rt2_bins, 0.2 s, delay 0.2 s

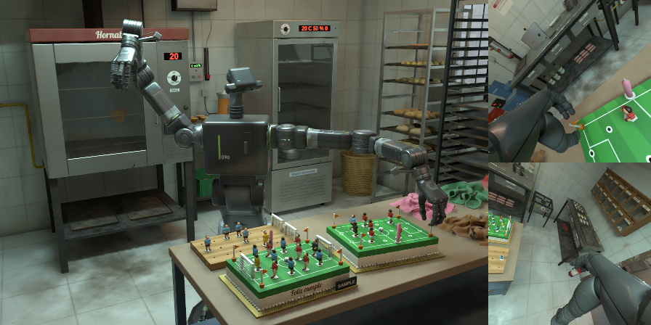R 376 -333 591, 0 0 -100, 100 0 0, 96, tips 15 -12 123, 21 106 124, 4 106 125, -13 107 122, -28 104 102. L 443 734 134, -7 4 -100, -87 -50 4, 31, tips 15 -24 124, 24 -70 125, 6 -69 125, -10 -40 63, -22 -40 58. Base. Camera 1995 283 756, -96 -12 -26, -12 99 -1

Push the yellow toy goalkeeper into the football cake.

0 128 128 128 128 128 128 0 128 128 128 128 128 128 128 128 128 128 128 128 128 128 128 131 87 136 131 128 130 171 128 128 128 128 128 128 128 128 128 128 128 129 128 128 128 128 128 128
